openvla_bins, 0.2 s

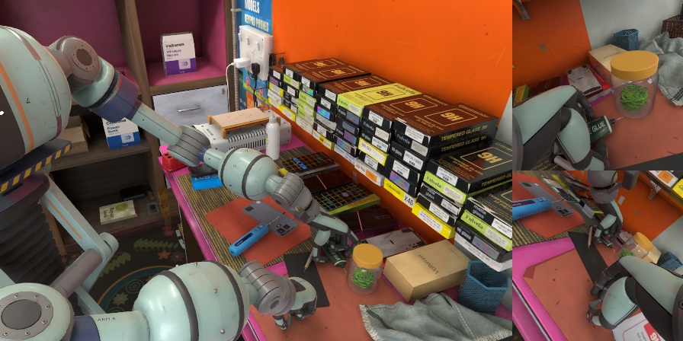R 69 300 750, 1 85 53, 70 -39 60, 22, tips 15 28 124, 24 66 125, 6 66 125, -10 40 66. L 195 221 904, 10 97 23, -96 15 -23, 28, tips 16 -17 107, 16 -77 108, 6 -43 74, -10 -40 66. Camera 671, 0 -85 -53

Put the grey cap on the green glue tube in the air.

128 129 129 128 128 128 59 128 128 128 128 128 128 128 128 128 128 128 128 128 129 129 128 128 128 75 128 128 128 128 128 128 128 128 128 128 128 128
